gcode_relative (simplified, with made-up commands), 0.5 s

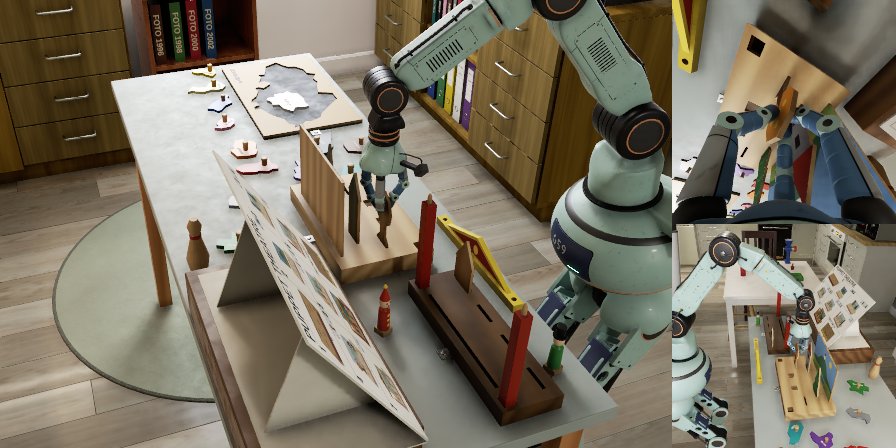R 490 -76 993, -2 -1 -100, 100 1 -2, 5, tips 0 -15 146, 7 5 146, -6 5 146. Base. Camera 1045 1132 1878, -29 -76 -58, -94 35 1

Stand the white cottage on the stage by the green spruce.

G91 G1 X0.0 Y0.0 Z0.0 A0.0 B0.0 C0.0 S21.5
M100 (thumb) 0.0 -4.8 0.6
M100 (index) 7.4 4.0 0.9
M100 (middle) -9.0 4.4 0.5
